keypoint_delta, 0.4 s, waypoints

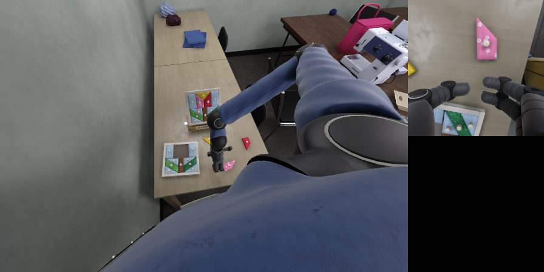R 66 865 351, 0 100 0, 23 0 -97, 21, tips 0 -22 159, 15 21 160, -15 20 160. Base. Head -30 58. Camera 929, 0 85 53, 100 0 0

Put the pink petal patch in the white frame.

R579508500492500492505499506t500500500i500500500m500500500 B500500500
